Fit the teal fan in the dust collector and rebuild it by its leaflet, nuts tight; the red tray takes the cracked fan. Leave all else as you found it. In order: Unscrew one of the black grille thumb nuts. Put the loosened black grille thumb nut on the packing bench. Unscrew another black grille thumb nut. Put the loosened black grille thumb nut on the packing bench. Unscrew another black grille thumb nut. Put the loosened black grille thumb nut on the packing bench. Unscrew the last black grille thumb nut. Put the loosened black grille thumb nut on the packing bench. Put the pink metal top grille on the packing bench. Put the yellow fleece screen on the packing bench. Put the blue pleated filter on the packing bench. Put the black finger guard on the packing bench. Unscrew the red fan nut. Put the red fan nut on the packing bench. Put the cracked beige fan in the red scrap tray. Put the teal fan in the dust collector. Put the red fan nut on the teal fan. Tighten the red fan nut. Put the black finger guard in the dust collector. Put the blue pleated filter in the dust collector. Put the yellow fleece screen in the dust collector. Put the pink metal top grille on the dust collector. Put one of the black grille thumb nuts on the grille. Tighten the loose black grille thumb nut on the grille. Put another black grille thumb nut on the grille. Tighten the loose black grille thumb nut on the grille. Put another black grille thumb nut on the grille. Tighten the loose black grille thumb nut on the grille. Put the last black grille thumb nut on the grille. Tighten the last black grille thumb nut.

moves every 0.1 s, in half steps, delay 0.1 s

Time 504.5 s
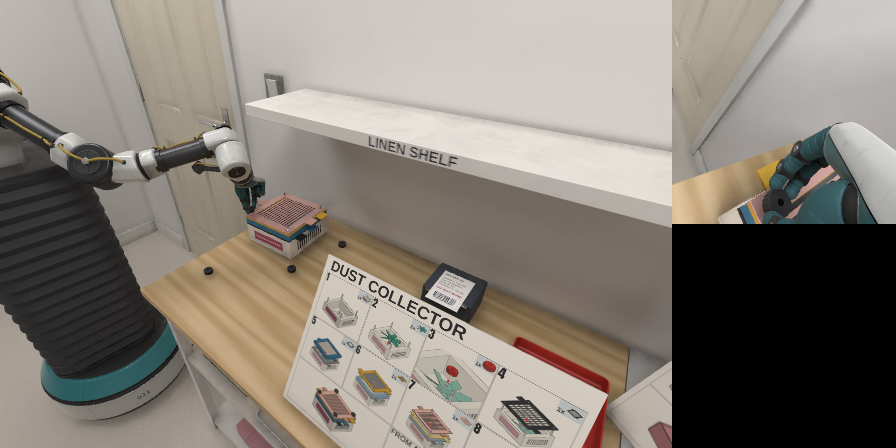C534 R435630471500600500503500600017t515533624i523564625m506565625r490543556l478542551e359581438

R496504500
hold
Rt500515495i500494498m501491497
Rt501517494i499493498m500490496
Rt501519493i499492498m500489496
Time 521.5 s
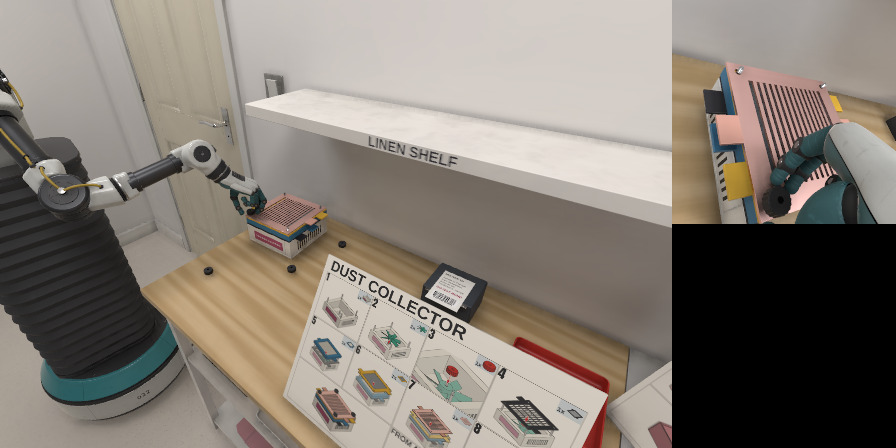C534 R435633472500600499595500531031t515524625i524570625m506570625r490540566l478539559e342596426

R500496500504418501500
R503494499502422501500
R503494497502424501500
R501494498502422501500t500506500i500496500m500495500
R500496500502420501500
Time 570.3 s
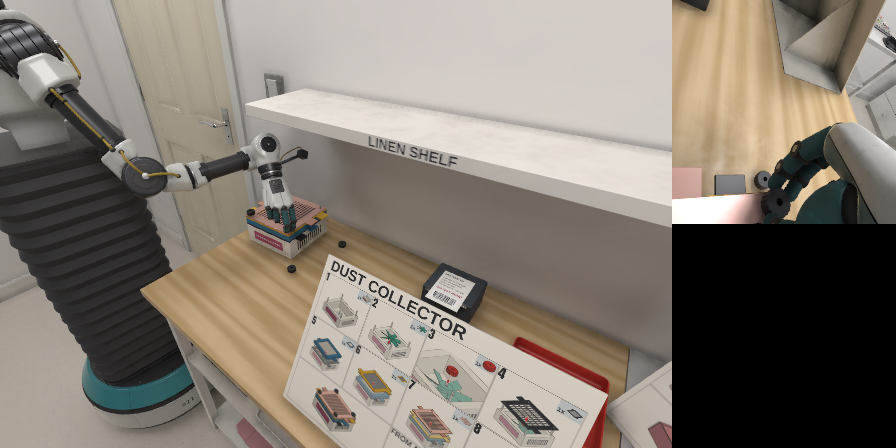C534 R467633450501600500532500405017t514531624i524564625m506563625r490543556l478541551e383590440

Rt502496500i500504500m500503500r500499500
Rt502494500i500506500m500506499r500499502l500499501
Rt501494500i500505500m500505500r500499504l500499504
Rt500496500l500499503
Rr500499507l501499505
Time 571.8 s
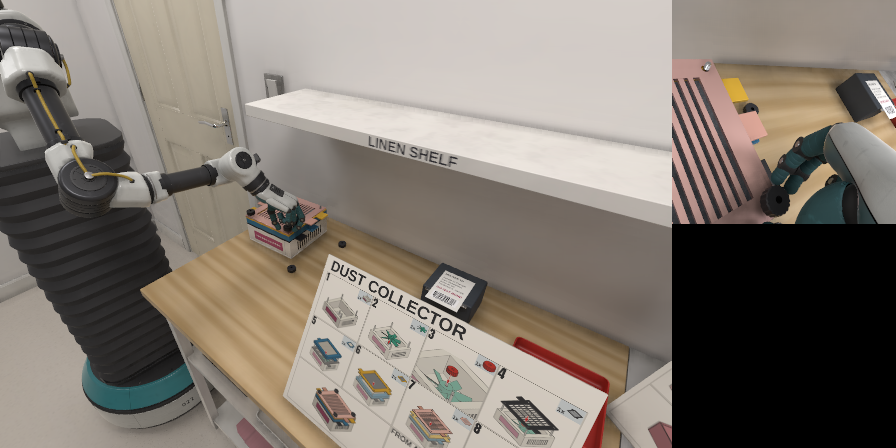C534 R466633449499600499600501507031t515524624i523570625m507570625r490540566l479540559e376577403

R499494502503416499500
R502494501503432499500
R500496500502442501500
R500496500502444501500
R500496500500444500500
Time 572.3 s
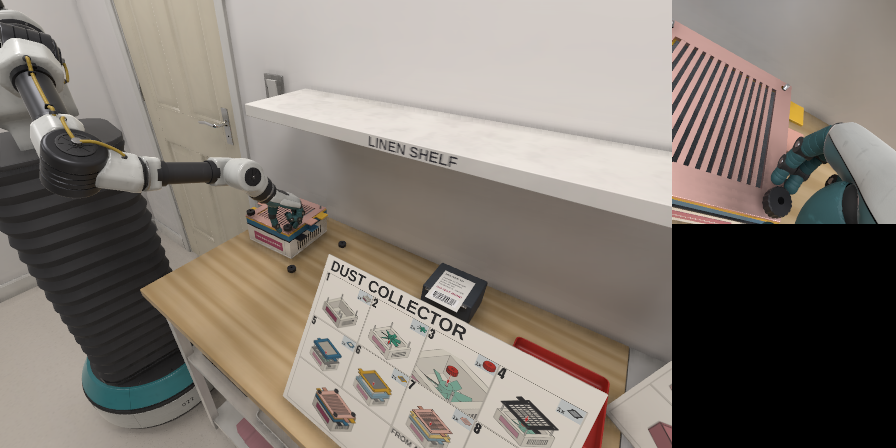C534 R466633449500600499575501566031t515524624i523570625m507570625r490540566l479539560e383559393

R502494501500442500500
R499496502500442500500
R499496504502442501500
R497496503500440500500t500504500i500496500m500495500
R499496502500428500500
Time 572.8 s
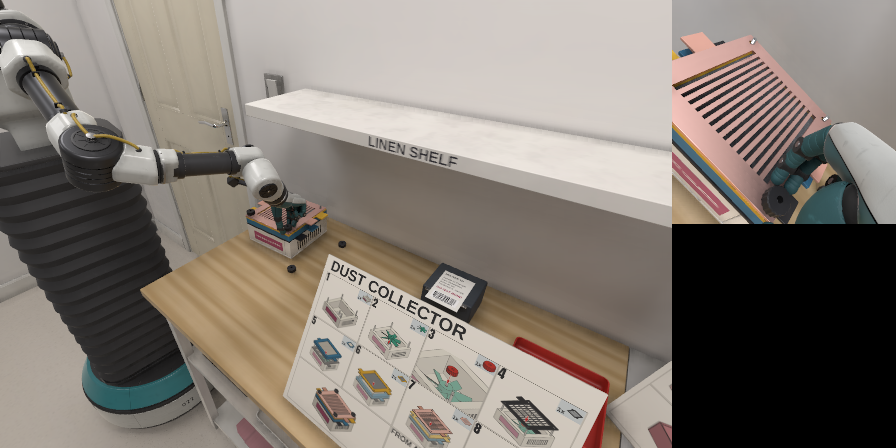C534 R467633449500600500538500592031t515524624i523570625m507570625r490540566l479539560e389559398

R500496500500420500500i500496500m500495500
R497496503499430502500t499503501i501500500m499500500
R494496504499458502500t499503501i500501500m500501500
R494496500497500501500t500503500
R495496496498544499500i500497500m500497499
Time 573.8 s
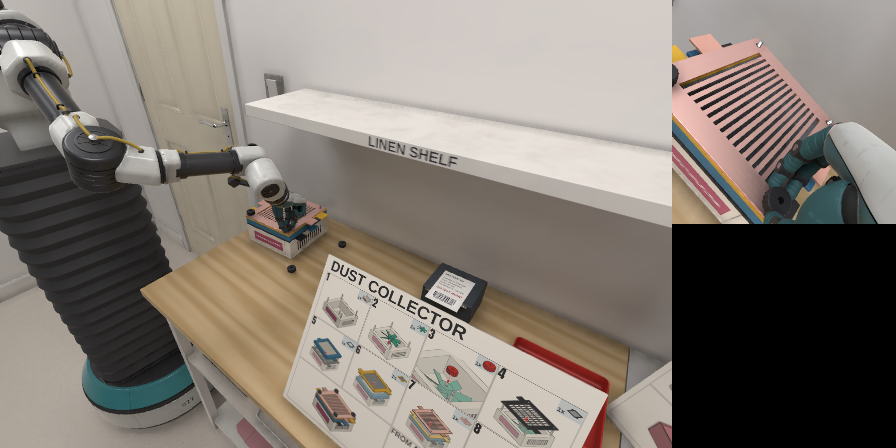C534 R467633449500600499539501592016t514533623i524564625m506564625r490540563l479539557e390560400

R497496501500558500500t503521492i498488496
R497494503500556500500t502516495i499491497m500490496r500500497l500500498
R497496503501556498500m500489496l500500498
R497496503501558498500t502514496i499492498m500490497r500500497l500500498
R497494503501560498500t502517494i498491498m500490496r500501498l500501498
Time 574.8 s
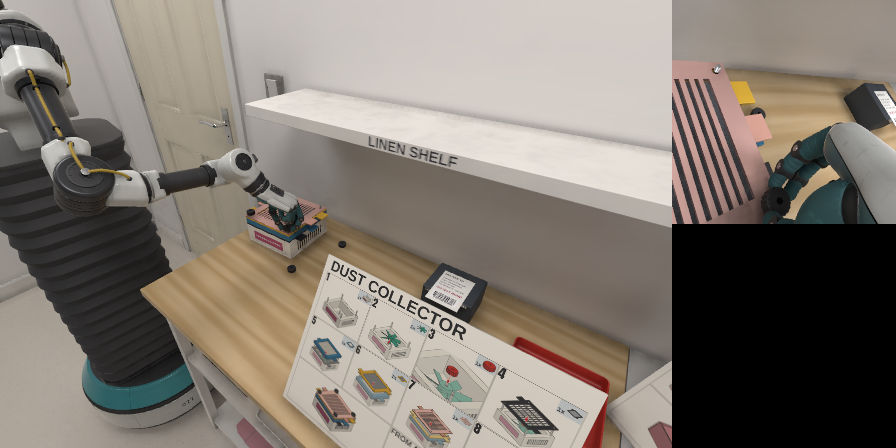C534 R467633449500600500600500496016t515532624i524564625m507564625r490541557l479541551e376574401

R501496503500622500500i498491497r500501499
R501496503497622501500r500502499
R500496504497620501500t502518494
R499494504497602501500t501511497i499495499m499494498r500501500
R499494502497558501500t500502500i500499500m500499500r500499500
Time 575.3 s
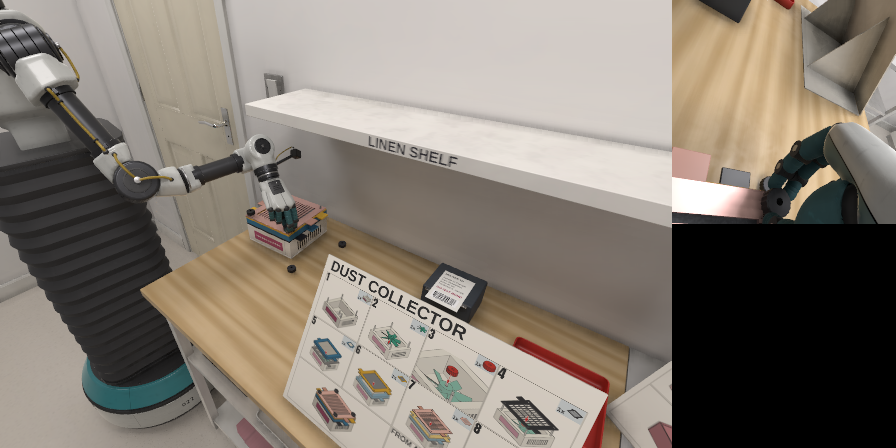C534 R467633450500600501545501411016t515532624i524564625m507563625r490543556l478542551e380590435

R498494499498504499500t500498500i500502500m500502500
R496496499500442500500t501496500i500504500m501503500r500499500
R496496499500400500500t501494500i500506500m500505500r500499502l500499501
R497496497500380500500t501493500m500505500r500497503l500499503
R496496499500376500500t500496500i500502500r500499506l500499503
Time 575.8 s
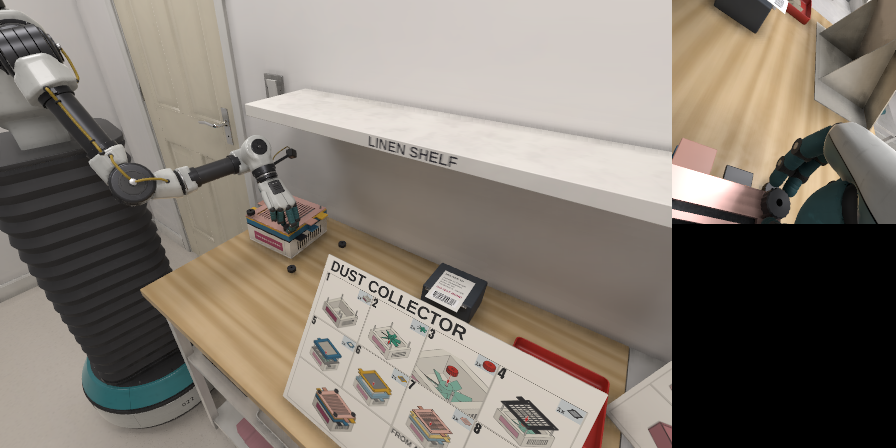C534 R467633450500600500562500422025t515528624i524568625m507567626r490542556l478541551e379590432

R497496501502378501500m500501500l501498506
R497496501502382501500r500500503l500499504
R497496501502394501500r500500502l500500503
R499496502502404501500r500500502l500500502
R501496503502416501500r500500502
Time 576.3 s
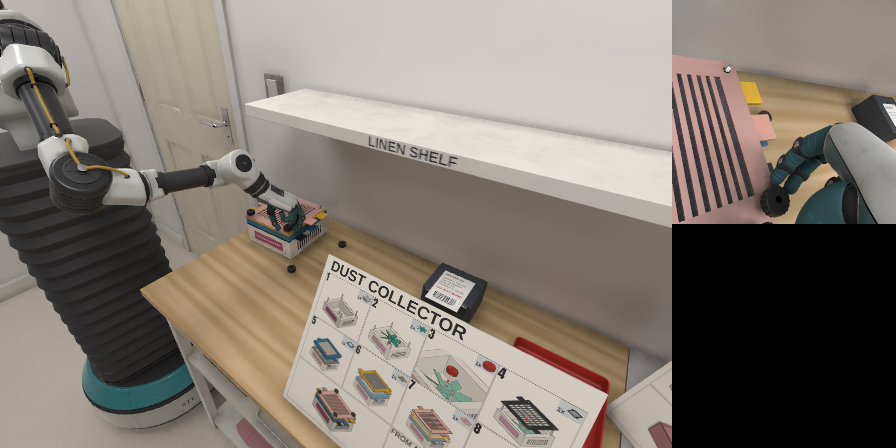C534 R466633449500600499597500522031t515524624i524570625m507570626r490540563l478540557e377572399

R502496501502430501500r500500502l501499502
R500496500502440501500r500500502
R500496500502444501500
R501496498500444500500
R500494500500444500500
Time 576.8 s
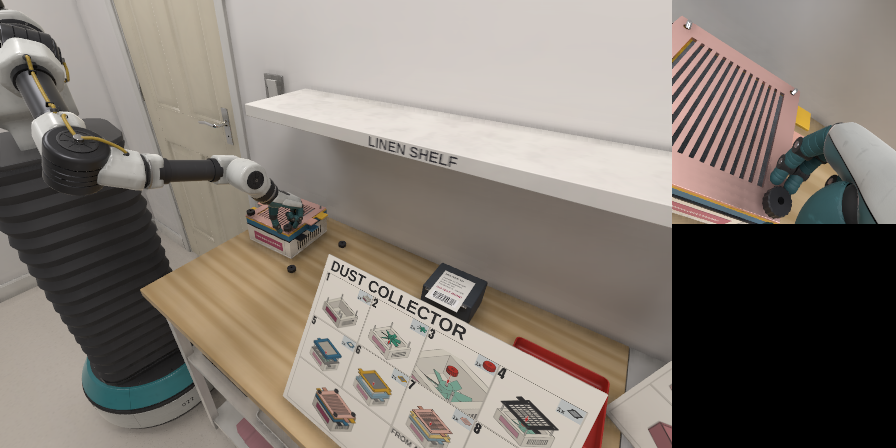C534 R467633449500600500572501569031t515524624i524570625m507570626r490540566l479539559e384558393

R499494502500442500500
R499496502500442500500
R499496502500440500500t500504500i500495500m500494500
R499496502500430500500
R499496502500420500500t500504500i500495500m500494500
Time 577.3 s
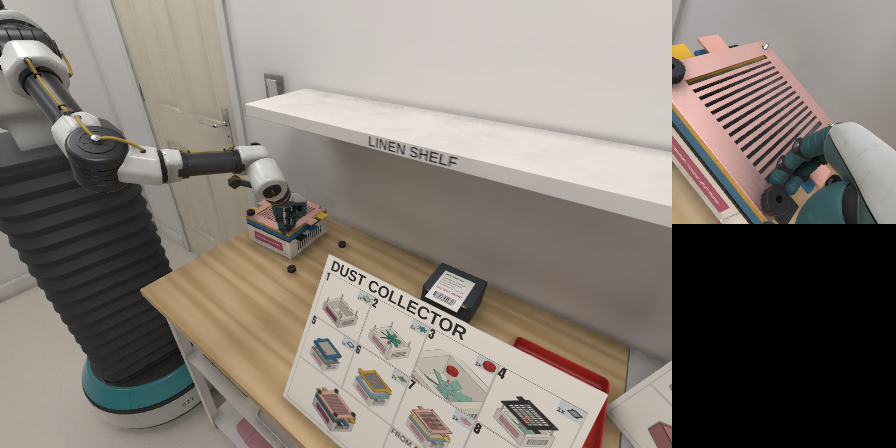C534 R467633449500600499529501596030t515524624i524569625m507569626r490540566l479539559e390560401

R497498503501426503500t500504500i499500499m500499499
R495496502499456502500
R494496500497496501500t500501500i500499499m500499499
R495496496498540499500t500504499i500496500m499496499
R495496496498570499500t501511497i499492499m499492498r500500497l500501498
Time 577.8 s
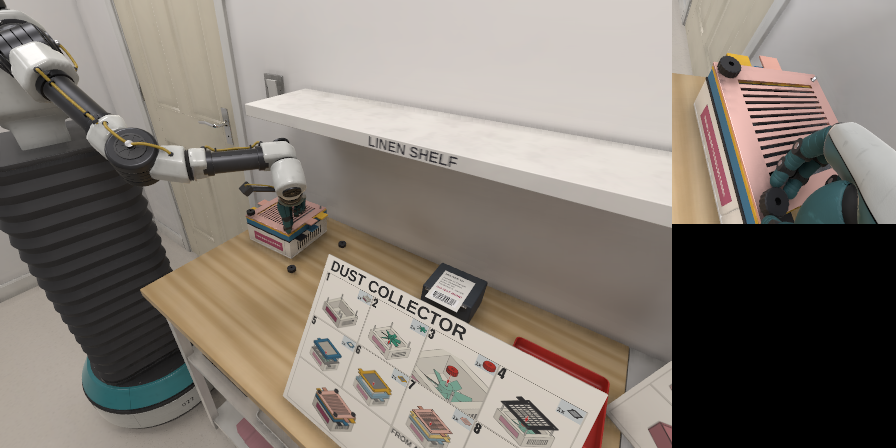C534 R468633449500600500485500599022t515529624i523567625m507565625r490540566l479539559e397566416

R493496497500578500500t501513496i499491499m499492498l501500497
R494496500501570498500t502514496i499490498m500491497r500500497
R495496502501562498500t503516495i499490497m500489496r500500497l501500497
R495496502500560500500t503518494i498489496m500488495r500500497
R495496502500560500500t504520492i498488495m499487494l500500498
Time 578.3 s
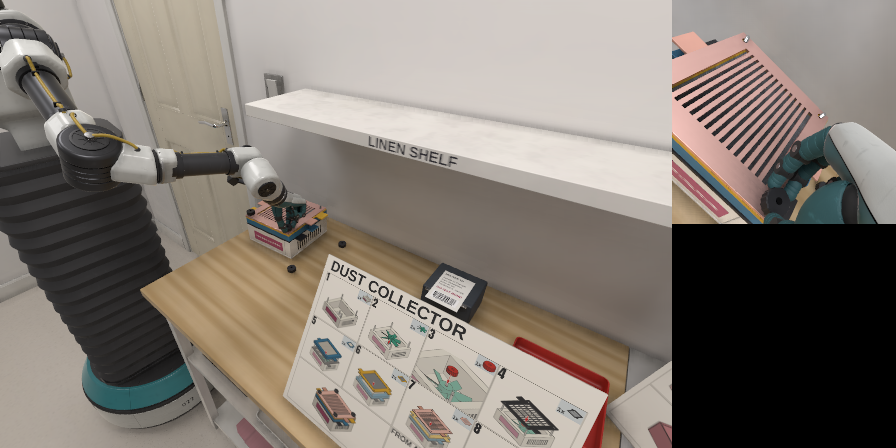C534 R467633449500600500547500588017t514532624i524564625m506563625r490540562l479539556e389558398

R495496502501558498500i498489496r500500497l500500498
R495496502501556498500l500500498
R497494503501556498500m500488495r500501497l500501498
R497494503500558500500
R497496503500570500500
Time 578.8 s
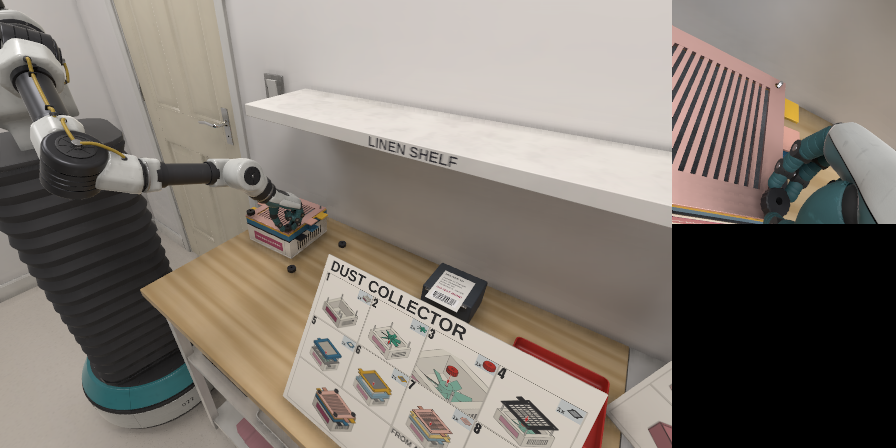C534 R467633449500600500584500554016t515532623i524564625m506562625r491540558l479540553e382560393

R496496505498582499500i498488496r499501499l500501499
R496494505499592497500
R499494504499606497500
R499494504500618500500r500502499l500501499
R500494504500622500500
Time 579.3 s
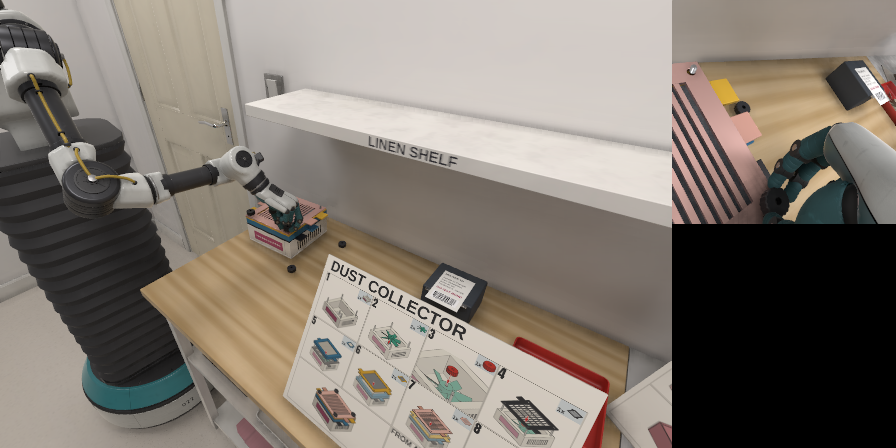C534 R467633449500600501597500478016t515532623i525564625m506562625r490541557l478541552e375579405

R500494504498622499500
R500494504498624499500
R500494504497606501500t502514496i498493498m500493497
R499494504497564501500t501503499i500499499m500498499
R499494504498526499500t501499500i500502500m500501500
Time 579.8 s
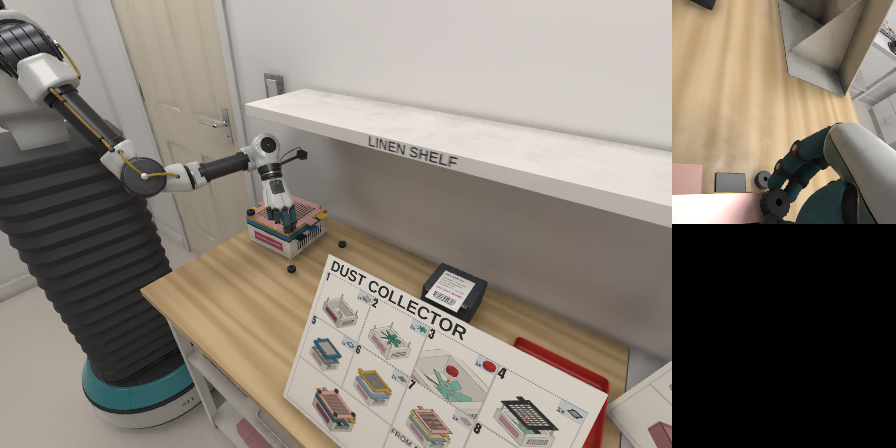C534 R467633450499600501534501406017t514531623i524563625m506562625r490543556l478542551e382590440

Rt501496500i500504500m500503500
Rt501495500i500505500m500504500
hold
Rt500498500i500501500
R498496499500498500500m500503500r500499502l500499501
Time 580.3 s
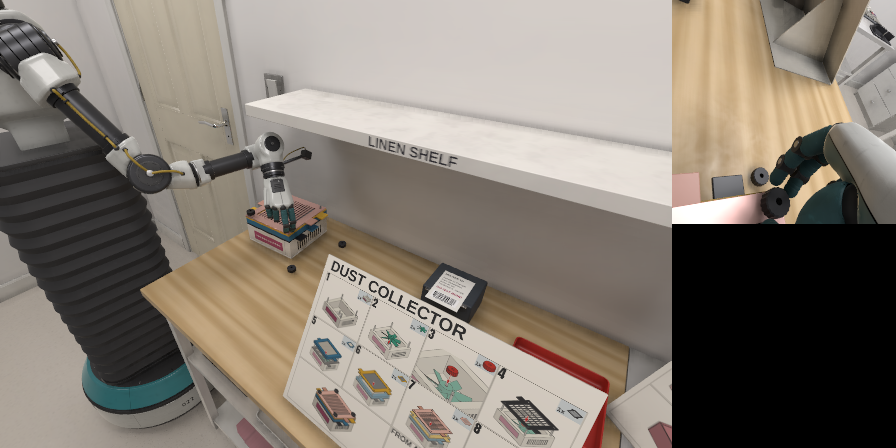C534 R467633450500600500529500404027t515526623i525569625m506567625r490543556l478542551e384589444

R498498499500466500500t500499501i500500501r500498506l501498505
R497498497500420500500i499501501r500499505l500499504
R495498496500388500500t500499501r500499503l500499503
R495494496501378498500t500499500r500500502l501498503
R496494499501376498500r500500502l501498503
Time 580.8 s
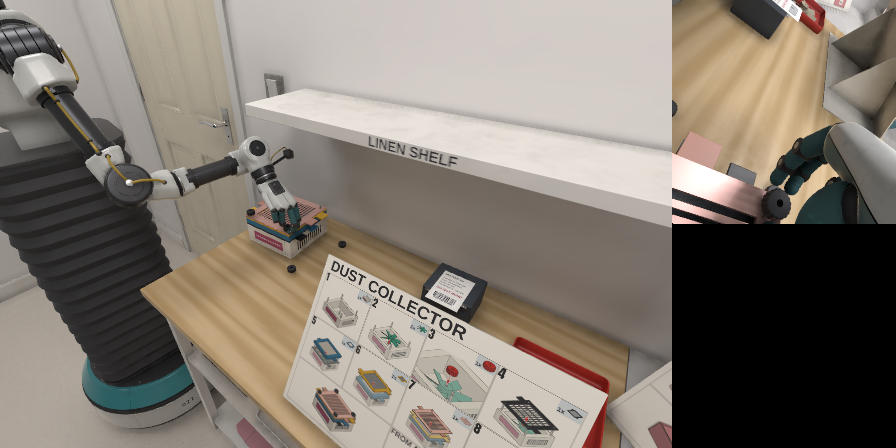C534 R467633450499600500576500435030t515524624i524569626m506570625r490541561l478540555e378590430

R497496501500378500500r500500502
R497496503502384501500r500500502l500500502
R499496504502396501500r500500502
R499494502502406501500r500500502
R500494500503422499500l500501501
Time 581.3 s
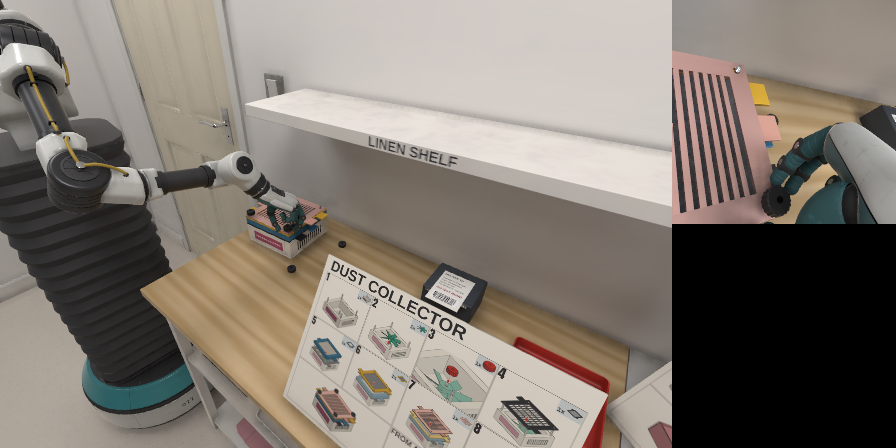C534 R466633449500600499596500529031t515524624i523569626m506570625r490541564l479538559e377571398

R500494500503434499500r500499501
R500496500502442501500r500499501
R502496501500444500500
R500496500500444500500
R500494500500442500500
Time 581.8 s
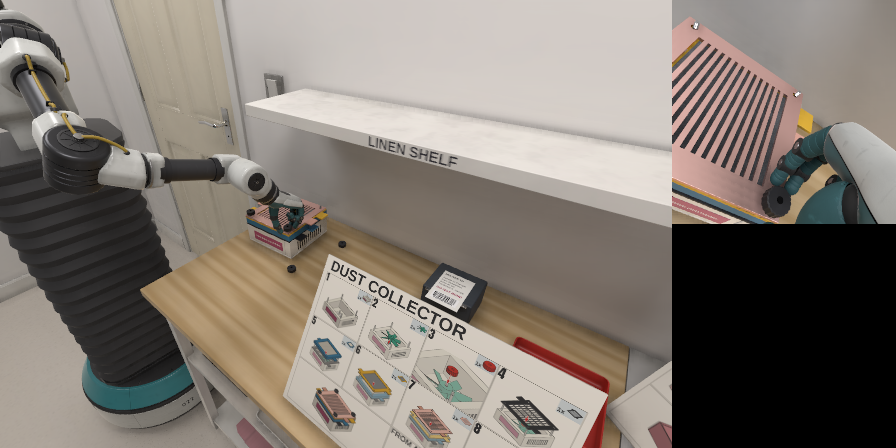C534 R467633449500600500565500576031t515524624i523569626m506570625r490540566l478539560e385558394

R499494502499442502500
R499496504500442500500i500498500m500499500
R497498503500434500500t500504500i500494500m500495500
R497496501500424500500
R499496502499420502500i500499499m500495500
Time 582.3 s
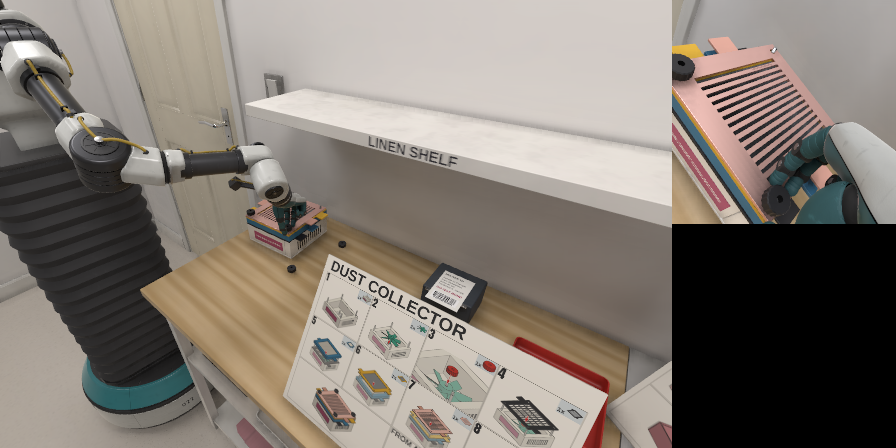C534 R467633449501600500516500599027t515525624i524567626m506567625r490540566l478539560e391561402

R497496503499440502500t500503500i500500499m501500500
Rt500503500m500501499
R494496498498520499500t500503500m500502500
R495496496498558499500t500501500i500499500m500498500
R495496496500578500500t501508498i499496499m500494499r500500498l501500499
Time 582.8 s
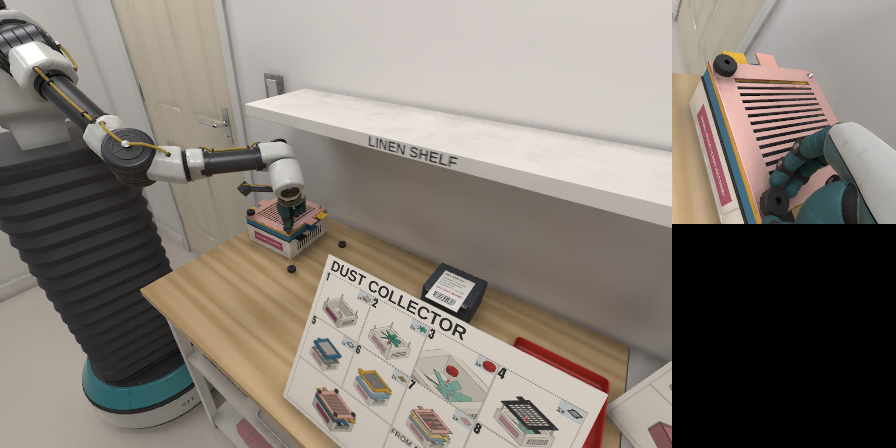C534 R468633449500600500494500600022t515530624i524567625m506566625r490540566l478539560e396566414

R496494500501574498500t502516495i499491498m500489497r500500497l501500497
R497496503501566498500t503522492i498488497m499486495
R497496503501560498500m499486494r500500497
R497496501501558498500t502521492i498488496m499486494r500500497l501500497
R497496503500558500500t502520493m500487495
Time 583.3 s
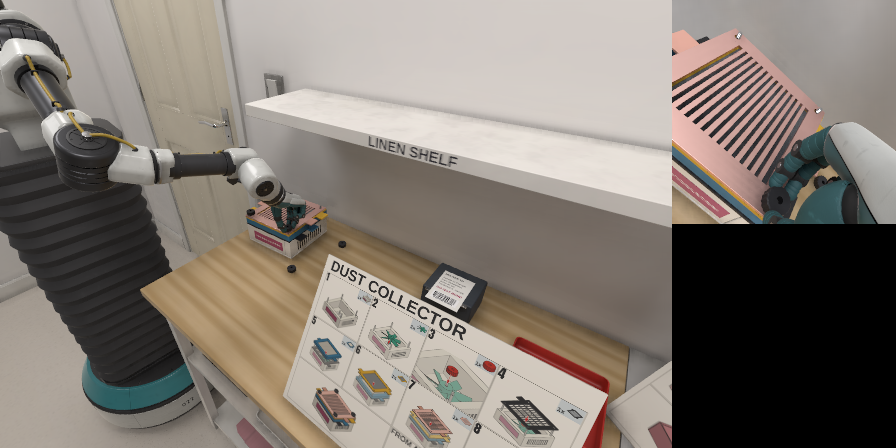C534 R467633449500600500552500586016t516533623i523565625m506564625r490540562l479539557e388558397

R497496503500558500500t501518494i499489497m500489496r500500497
R497496503501558498500t501514496i499492498m500491497r500500497l500500498
R497494503501556498500t501516495i499492498m499490496l500500498
R497496503501564498500t501518493i498491497m499489495r500501498
R499496504500578500500t502519493l500501499
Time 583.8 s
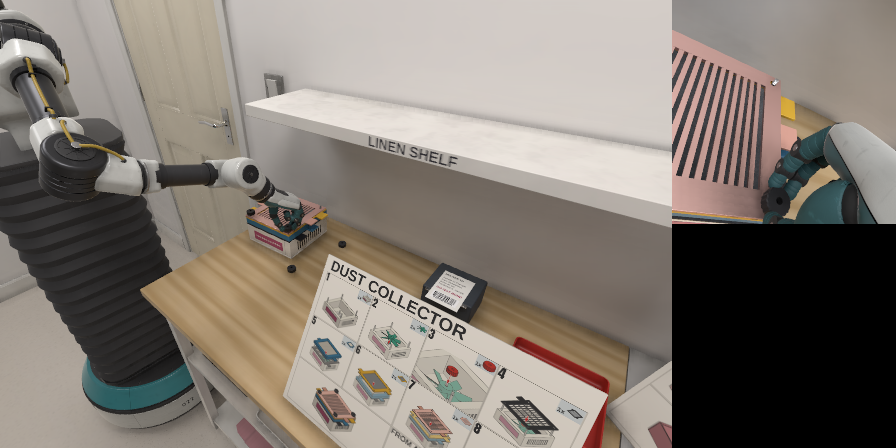C534 R467633449500600500587500550017t515533624i524565625m506564626r491540558l479539553e382561393

R499496504500590500500t502517494r499501499l500501499
R499496502498602499500t502521492i498489497m500487495r499501499
R499496502498612499500l500501499
R501496503498620499500r500501499
R501496503498620499500r500501499l500501499
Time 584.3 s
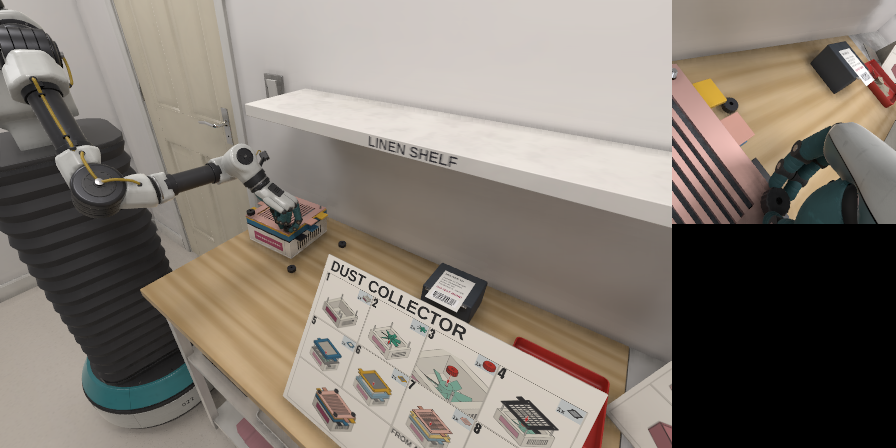C534 R467633450500600501593501464016t515532624i523564625m507563626r490541557l479541552e375582410

R501496503498620499500t502520493i499490497m499489495r500502499
R499496502497618501500t502519493i499492497
R499494502497582501500t502517494m499490496
R500494500497538501500t502516495i499493498m500491496
Rt503517494m500489495
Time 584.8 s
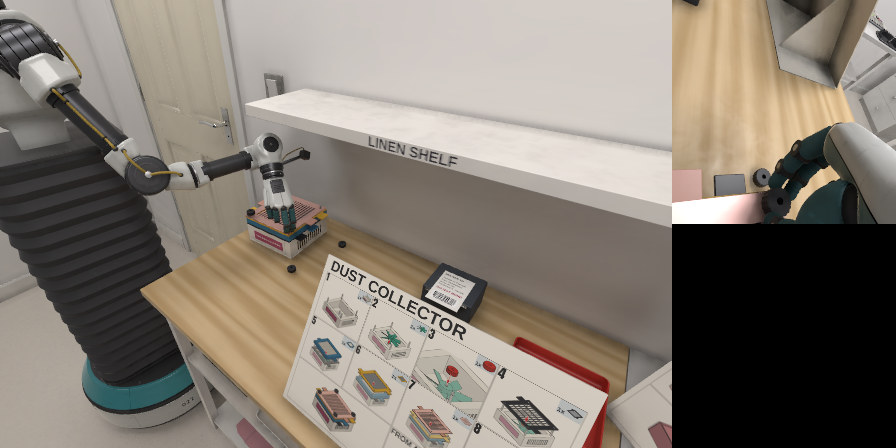C534 R467633450500600500533500406016t514533623i524564625m506564626r490543556l478541551e383589442

Rt504519493i498491497m500488495
Ri498492497m499489495
hold
hold
Rt503521492i499490497m500488495
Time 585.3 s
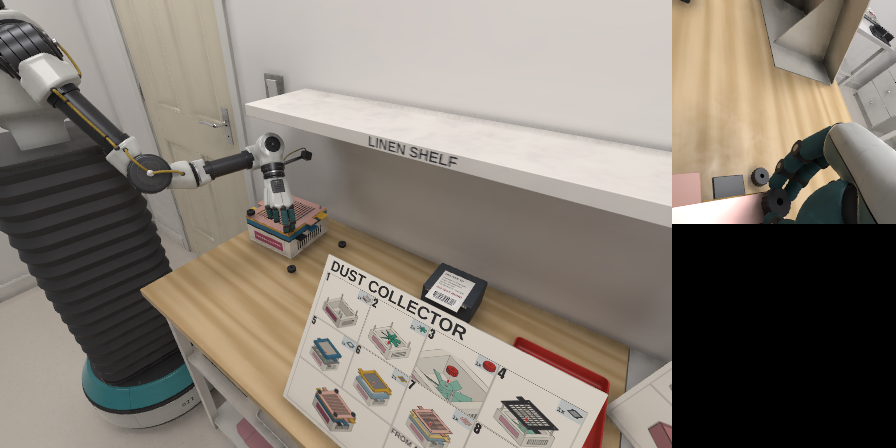C534 R467633450500600500529500404016t514532624i523564625m506563625r490543556l478541551e384589444

Rt503519494i499491498m500489496
R498494499501502498500t501508498i499496499m500496498
R498494499501498498500t500499500i500501500m500501500
R498496499500460500500t500497500i500503500m500503500
R496496499500412500500t500496500i500505500m500505500
R494498498500384500500t500494500i500506500m500506500r500499504l500500502
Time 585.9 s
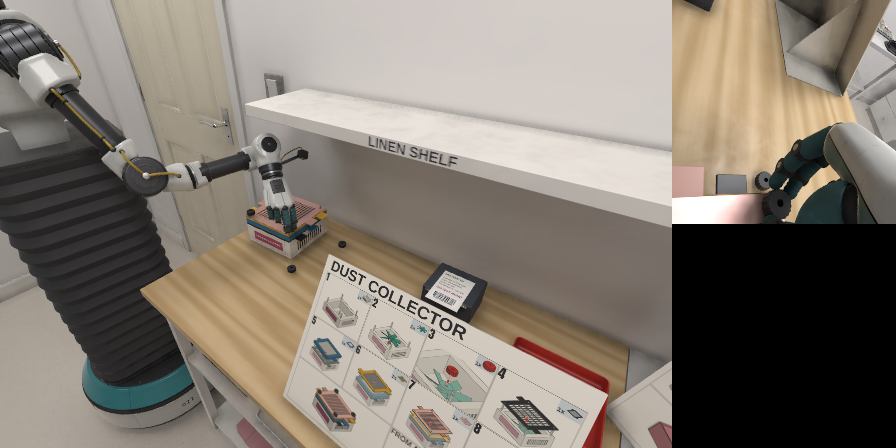C534 R467633450500600500546500411021t515529624i524566625m506566626r490543556l478541551e383590441

R494498498500376500500t500494500i500503500l500499503
R496496499500374500500t501496500m500502499r500498507l501498506
R496496500502374501500t501504500i500497500m500495499r500498507l501498507
R496498500502386501500i500496500
R497498501502400501500i500496500
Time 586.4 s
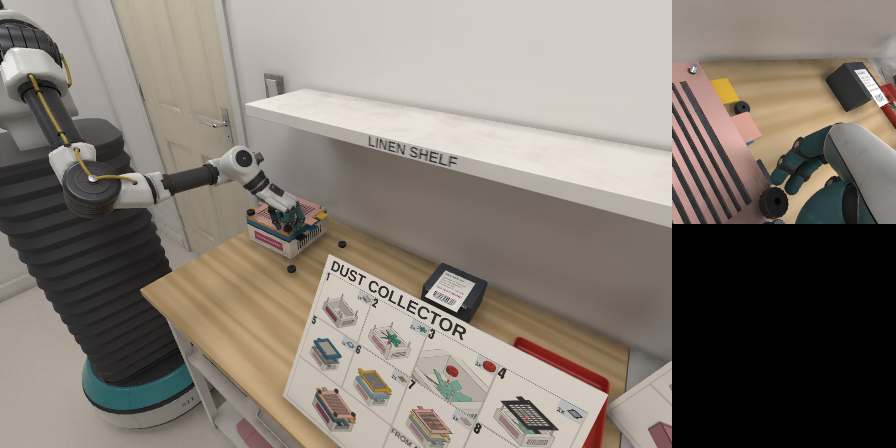C534 R467633449500600499600500500028t515525624i524568625m506568625r490540564l479539558e375579406

R499496502502416501500t500504500i500496500m500496500r500500501
R499496502502446501500i500501500m500496500
R500496500502482501500t499500500i500499500m501500500
R497496501502528501500t500508498i499496499m500497499r500500499l500500499
R497496503500560500500t501515495i499491498m500494497r500500497l500500497
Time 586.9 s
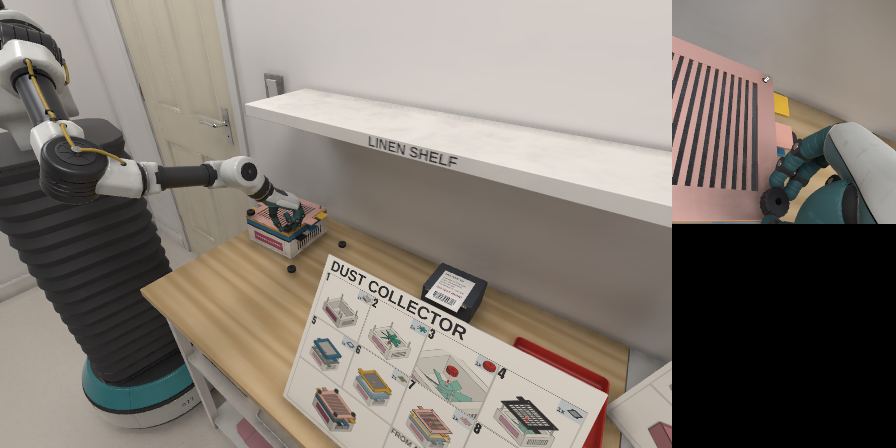C534 R467633449500600500589500546021t515529624i524567625m506564625r490540566l479539559e381563394

R497498503500580500500t502514496i499492498l501500497
R499498504498598499500t503514495i499492497m500492496r500500497
R501498503498616499500t503516494i498491497m500491496r500500497l501501498
R500496504498624499500t503519493i498490497m499490496l500500498
R500496504498626499500t504520492i498490497r500500497l500500498
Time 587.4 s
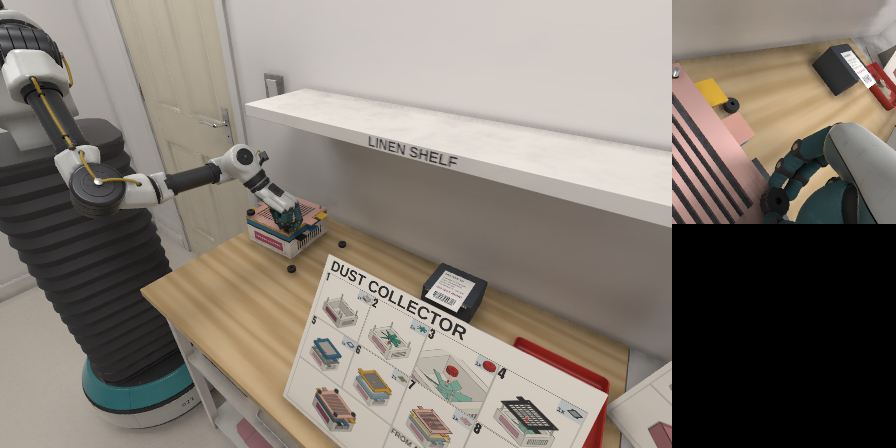C534 R467633449500600501597500476017t514532623i524564625m506563624r490540562l479539556e375582409

R501496503498628499500t504522492i498489497m499490496r500500497l500500498
R499496502498622499500m500489496l500501498
R499494502497582501500
R497496501497538501500t509522492r500501498l500501498
hold
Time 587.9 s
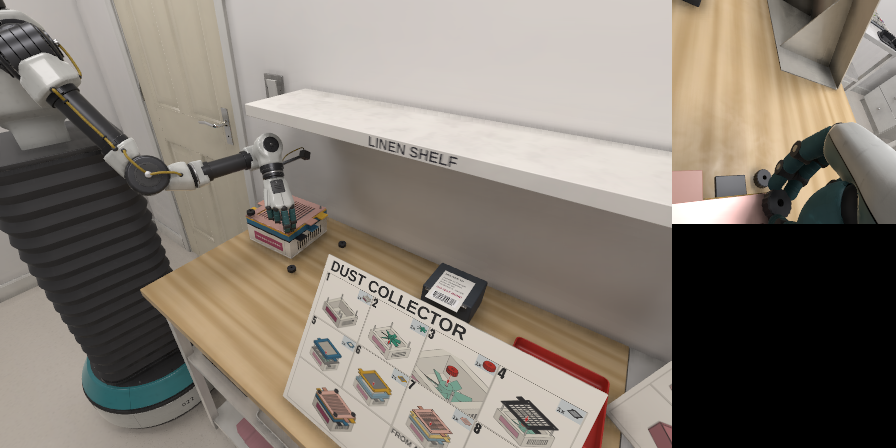C534 R467633450500600500531500405016t510532623i524562625m506564625r490540558l479540553e384589442

hold
Rt511522492m499488495r499501499l500501499
hold
hold
Rt511522492r500502499
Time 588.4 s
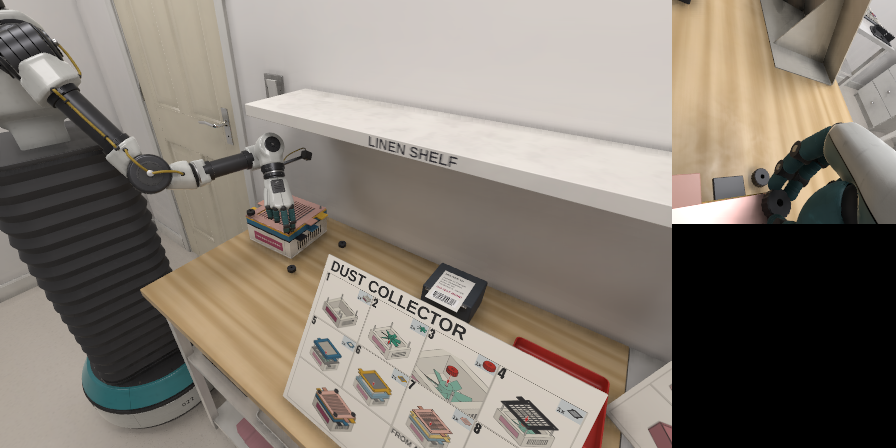C534 R467633450500600500529500404016t511532623i524563625m506564625r490541556l478542551e384589444

hold
R496496500
hold
R496496500t511523492i498489497
hold
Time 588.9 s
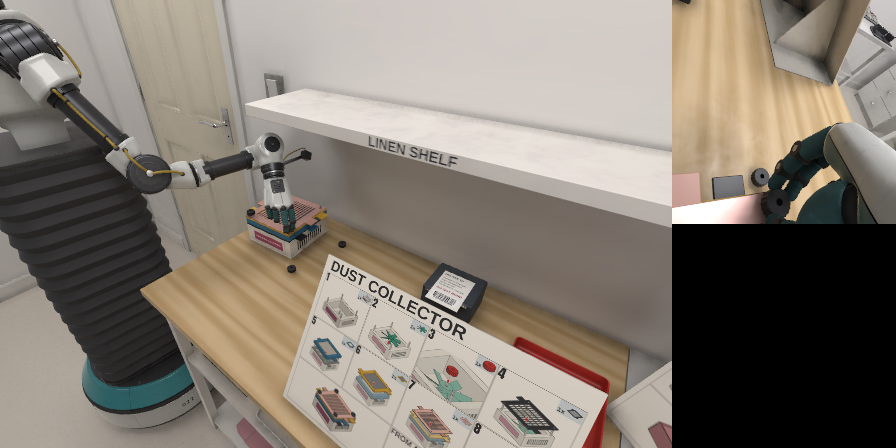C534 R467633450500600500530500404016t512532623i524563625m506563625r490543556l478542551e384589443

hold
Rt511521492
Rt506512497i498494498m500494498
Rt500501500i500499500m500499500
R498496499500480500500t499498500i500502500m500502500
R496496499500434500500t500496500i500504500m500504500
R494496498500394500500t501494500i500506500m500506500r500499502l500499501
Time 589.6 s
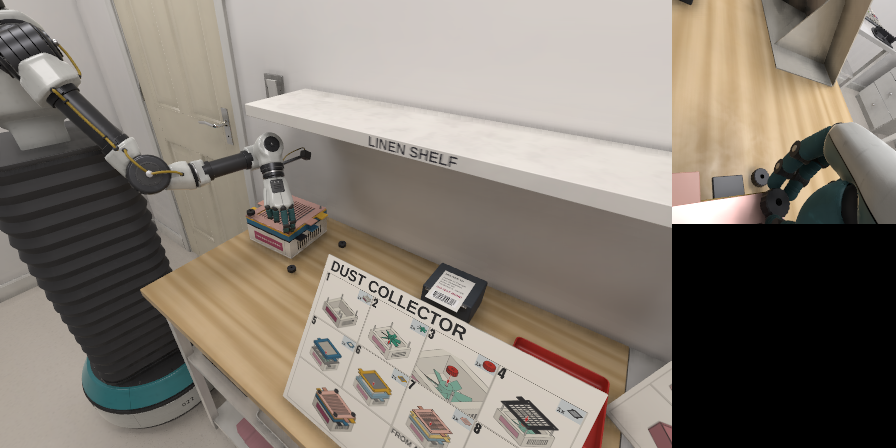C534 R467633450500600500534500406018t512531624i525564626m506564625r490543556l478542551e383589442

R494496498500376500500t502493500i499505500m500506500r500498504l500498504
R496496499500372500500t502495500m501503500r500499503l500499503
R498494499502374501500t502498500i500501500r500499506l501499505
R499494502502380501500t501504501i500495500m501496500r500499507l501499506
R499494504503394499500
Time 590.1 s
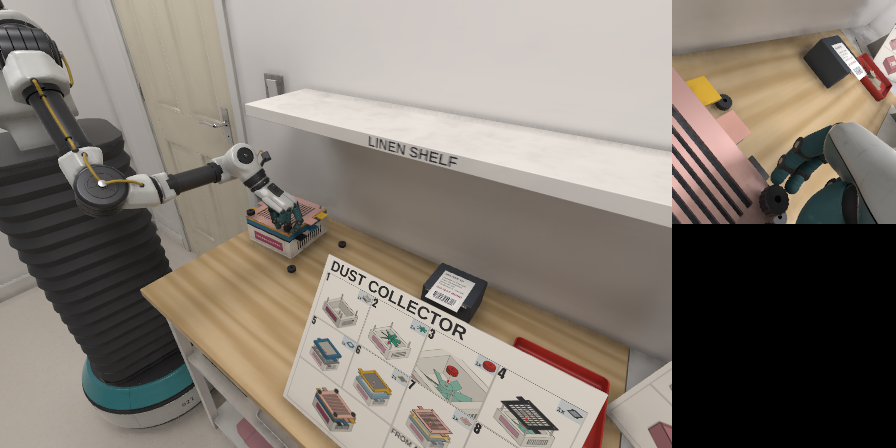C534 R466633449499600499598500481032t515523624i524570625m506570625r490541560l478540554e375582408

R499496504503408499500i500494500m500496500
R501494503503434499500t500505500i500499500m500495500
R499494502502466501500t500504499i499496499m500498500
R499494502502510501500t501511497i499493498m499496498r500500498l500500498
R497496503502548501500t502518493i498489496m499492496r500500497l501500497
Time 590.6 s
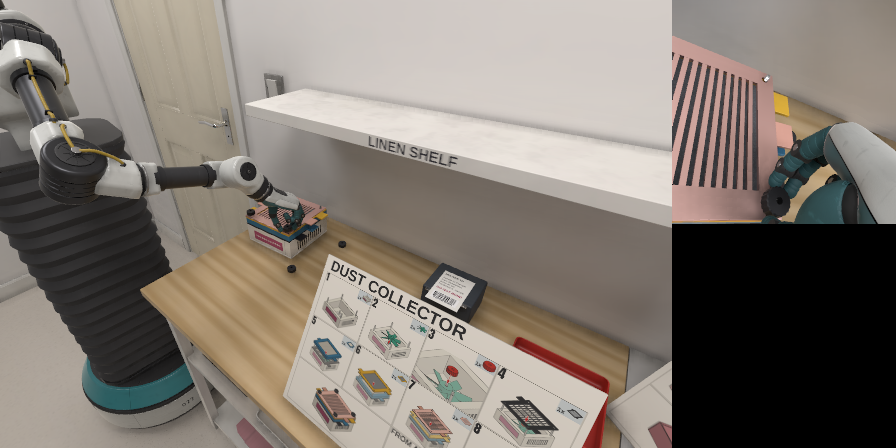C534 R467633449500600499588500548021t515530625i524567626m507566626r490540566l479539560e381563394

R497496503500572500500t502522492i498487496m499490495
R499496502498590499500t503517494i498489497r500500497l501501497
R499496502498608499500t506519493i498489496m500489495r500500497
R499496502499620497500i498489496m500490496l500500498
R499496502498626499500t510519493r500500497l500500498
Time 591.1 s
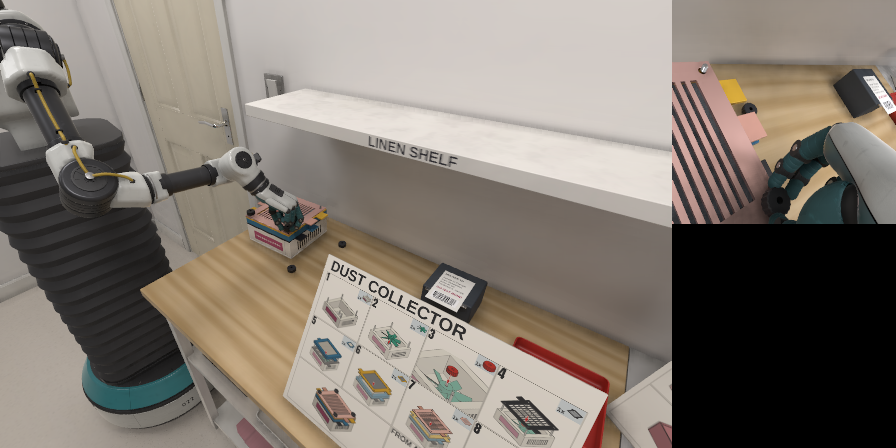C534 R466633449500600500599500484015t510534623i524564625m506564624r490540562l479540556e375580407

R499496502497626501500t511519493l500500498
R500496504498624499500t512519493i497489497m500494498r500501497l500501498
R500494506498598499500
R503494508498552499500t515517494i497487496m500499500r500501498l500501498
R505494504
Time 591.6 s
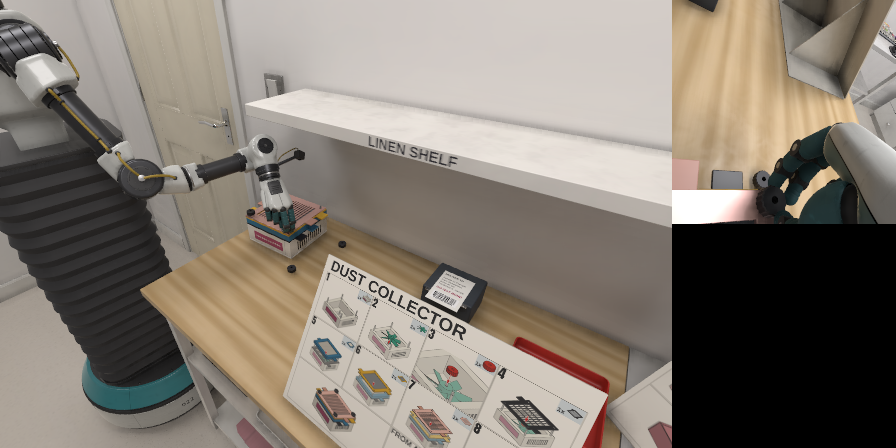C534 R466633449500600500536500407008t507538621i524565625m506558622r490541558l479540553e382590441

Rt508514495i498485496m500496499r499501499
Rt507512497i498486497m500497500l500501499
Rt507509497i498487497r499501499
Rt507505499i498489497m500502501r500501499
Rt507503499i498490497m500503501
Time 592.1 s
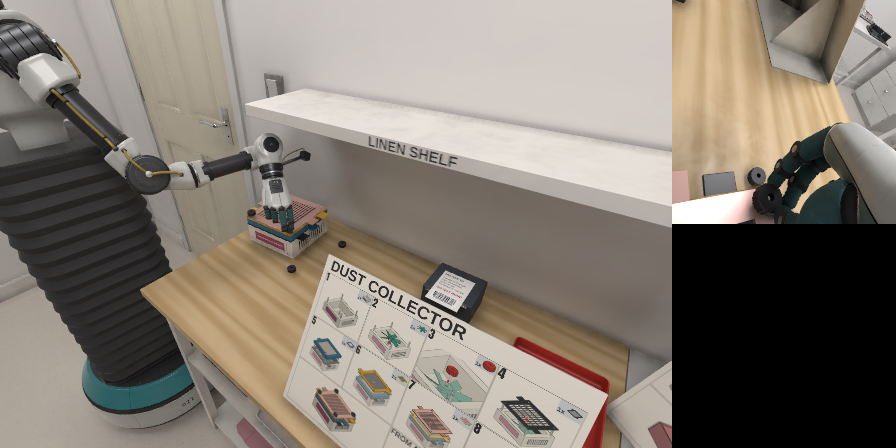C534 R466633449500600499528499404004t509541621i525565626m506555622r490542556l478542551e384589443

Rt507500501i498493498m500505502r500500501l500499501
Rt506494502i499497499m500506503r500499504l501499503
Rt506490502i499499499m500507502r500498508l501498507
Rt507490502i499499499r500499505l501498505
Rt506493501l500499502
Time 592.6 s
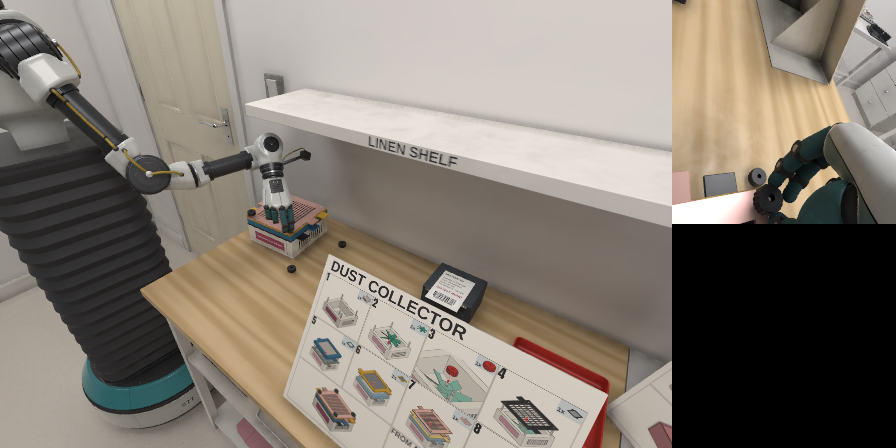C534 R466633450500600499529499404017t513532624i524567626m506563625r490541561l479540555e384589443

Rt502495501i499500499m500504501r500500502l500500502
Rt500497500i500499499l500500502
Rt499496500i500502499m500505500r500500502
Rr500500502l500500502
hold
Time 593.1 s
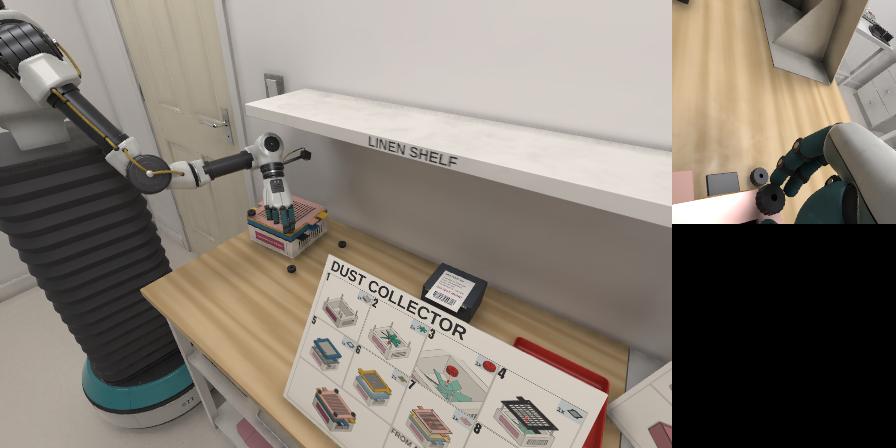C534 R467633450500600500529500404028t516525624i524569625m506568625r490541564l478539558e384589443

hold
Rt500497500i500503500m500502500l501500500
hold
R497494501t500496500i500504500m500504500
R498478499
R496460499
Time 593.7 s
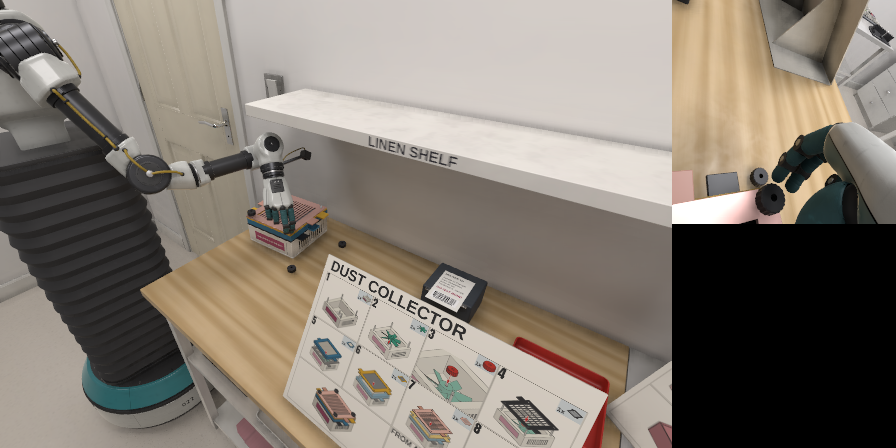C534 R467632450500600500529500404037t515521624i524573625m506573625r490541566l479539559e384589443

R490460492500490500500
R486474486500480500500
R482486480500476500500
R483492478500476500500
R481498477500476500500
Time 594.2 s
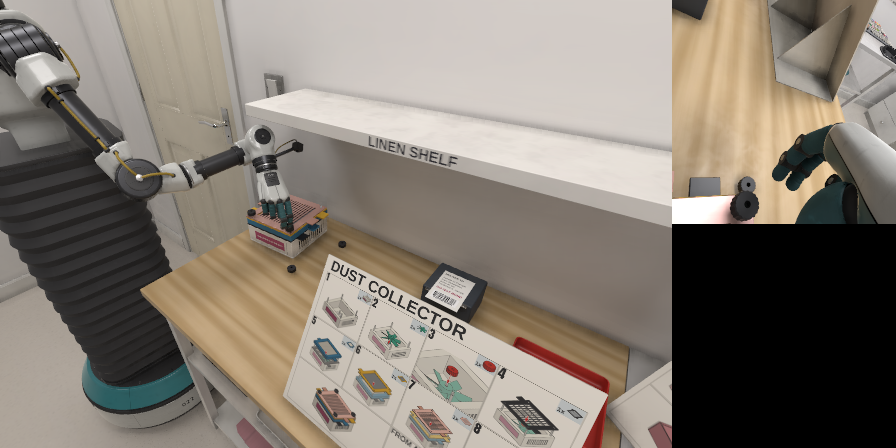C534 R464626447500600500542499409039t515520624i524574625m506574625r490541566l479539559e382589435

R482500475500476500500
R483504474500476500500
R484506474500476500500
R488512471500474500500
R491520468502470501500
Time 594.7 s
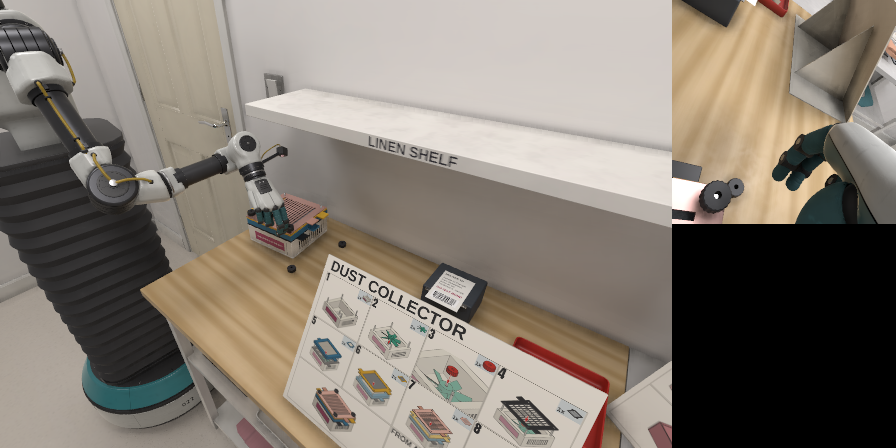C534 R461627441500600499558499419039t515520624i524574625m506574625r490541566l479539559e377586418

R499536465502460501500
R511550468500454500500
R525560476500456500500
R537560489500464500500
R537548500500474500500
